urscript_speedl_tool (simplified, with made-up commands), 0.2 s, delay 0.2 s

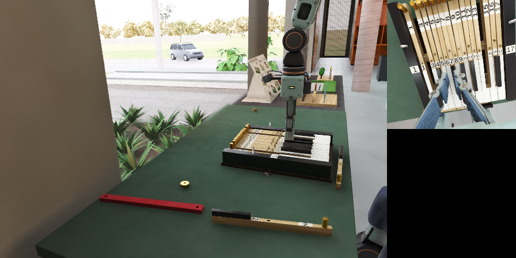R 288 319 854, 0 100 0, 38 0 92, 15. Base. Camera 405, -2 32 95, 100 5 0

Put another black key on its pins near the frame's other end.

speedl(in_tool([0.058, -0.153, 0.002, 0.00, 0.01, -1.46]), a=5)
rq_move(201)
set_base([0.000, 0.000, 0.00])
